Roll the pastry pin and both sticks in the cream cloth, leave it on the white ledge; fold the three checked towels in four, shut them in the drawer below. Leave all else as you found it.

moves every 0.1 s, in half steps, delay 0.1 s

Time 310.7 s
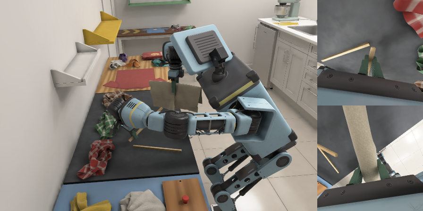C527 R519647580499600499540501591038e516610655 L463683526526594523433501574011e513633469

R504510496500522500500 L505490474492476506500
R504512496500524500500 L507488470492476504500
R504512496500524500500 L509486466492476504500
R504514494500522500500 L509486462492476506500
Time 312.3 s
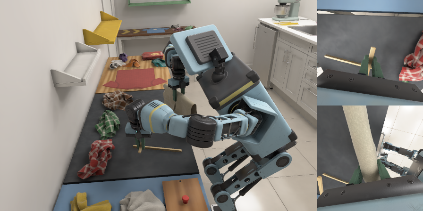C527 R523660577500600500589500546038e517608653 L475677492501600509400501508011e536622438

R504514498500518500500 L533502459494476498500
R504512498500518500500 L533502463492476498500
R506510498500518500500e506488498 L529502467492476500500
R504508500500516500500e526458499 L523502475494476500500e520510481
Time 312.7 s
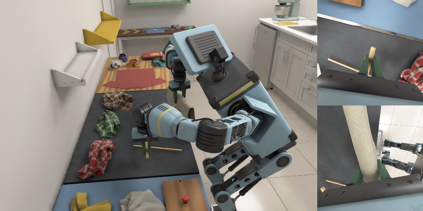C527 R525663576500600500594500533038e517607652 L482678483500600503401501489011e543622431

R502506500500516502500e540440499 L518500480494478500500e512512486
Re528458499 L510502488496486500500e506504494
R500498500500504500500
hold
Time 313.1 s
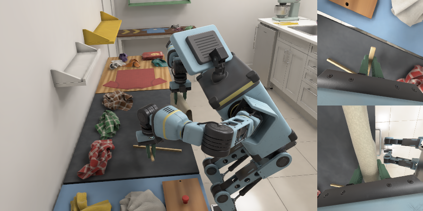C527 R525664576500600500597500525038e523598652 L485678479500600500403500476011e545623429

R500500500
hold
hold
hold
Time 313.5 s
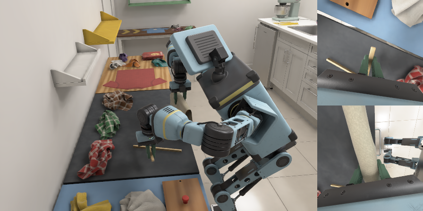C527 R525664576500600500597500524038e523598652 L485679479500600500403500476011e544623429

hold
hold
hold
hold
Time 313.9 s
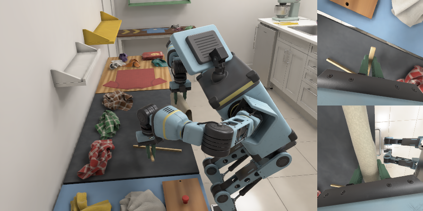C527 R525664576500600500597500524038e523598652 L485679480500600500403500476011e544623429

hold
hold
hold
hold
R496508500
